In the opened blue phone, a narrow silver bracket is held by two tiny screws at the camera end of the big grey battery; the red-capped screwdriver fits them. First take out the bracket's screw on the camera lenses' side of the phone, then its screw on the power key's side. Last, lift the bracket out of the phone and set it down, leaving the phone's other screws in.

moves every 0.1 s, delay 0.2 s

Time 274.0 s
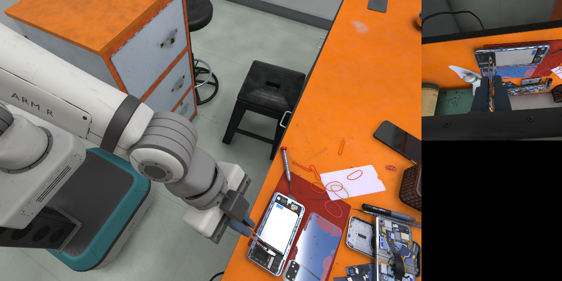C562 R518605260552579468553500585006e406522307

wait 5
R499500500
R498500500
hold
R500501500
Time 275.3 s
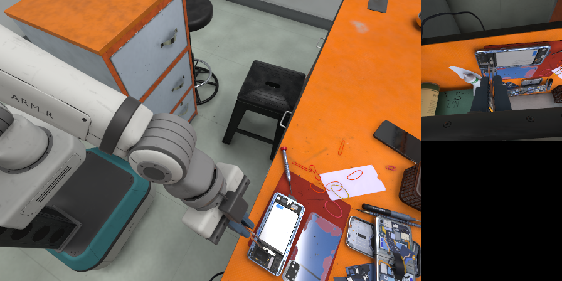C562 R518606260552579468553500585006e406522307

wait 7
R500500500500500500497
hold
hold
R500500500500500500506
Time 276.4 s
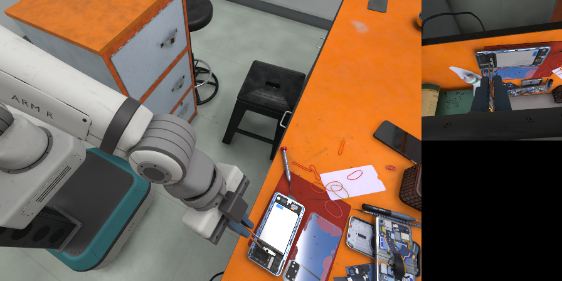C562 R518606260552579468553500585006e406522307

hold
hold
hold
hold
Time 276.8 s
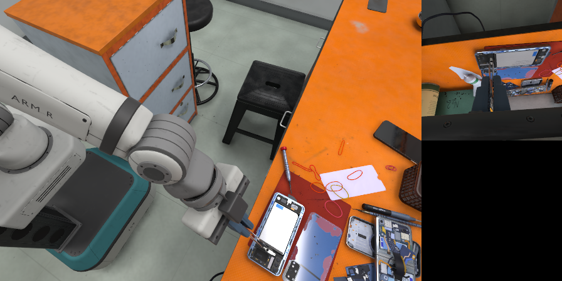C562 R518606260552579468553500585005e406522307

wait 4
R500498500
R500496500
R500495500
R500495500
R500496500
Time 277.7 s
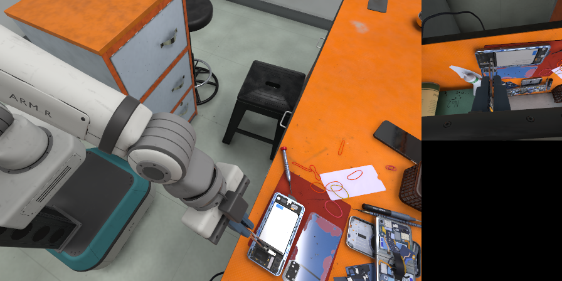C562 R518605260552579468553500585005e406522307

hold
hold
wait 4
R500495500
R500491501
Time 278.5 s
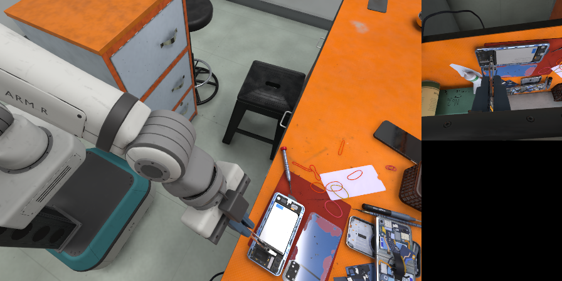C562 R518604260552579468553500585005e405522307

R503489503499500499500
R506490505498500498500
R511494510498500497500
R516497515497500495500
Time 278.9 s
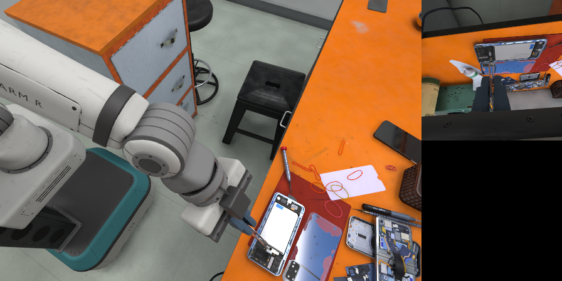C562 R519600261553578467553500585005e405521308

R523501520496501493500
R526503523496501492500
R529505525495501492500
R530506526495501492500
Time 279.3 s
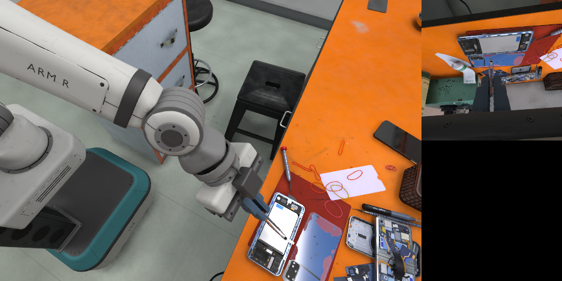C562 R526600267558572463554500584005e407522310

R531506527495501491500
R531506526495500491500
R531507526494500491500
R531508525494501491500
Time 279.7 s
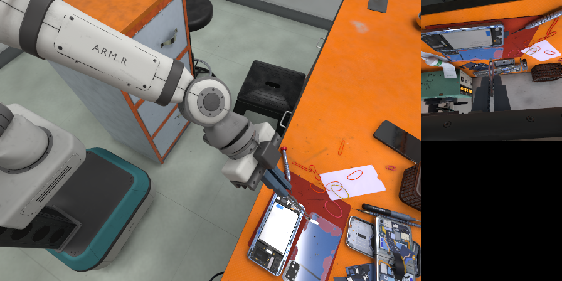C562 R538602278565562457555500584005e415526314

R531508525495501491500
R530508523495501492500
R528509522495501492500
R527511521495501493500
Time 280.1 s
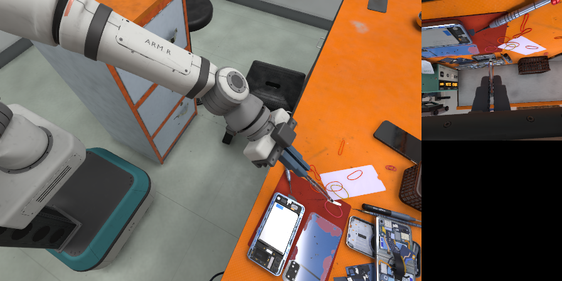C562 R551606288572550452556500583005e424533320

R526512520495501493500
R523513518496500494500
R519513514497500495500
R514511511498500496500
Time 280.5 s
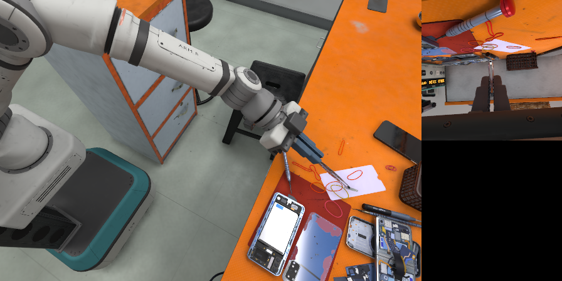C562 R563611297576539447557500582005e436546326

R508510507
R504509503499500499500
hold
hold
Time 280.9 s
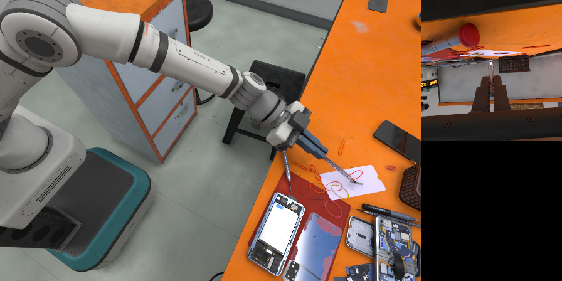C562 R567615300577535446557500582005e439551328

hold
R500500500
hold
hold
hold
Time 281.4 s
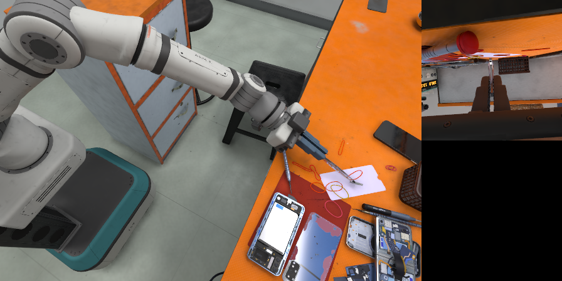C562 R568616301577534446557500582005e440552328

hold
R500501500
R500502500
R500503500
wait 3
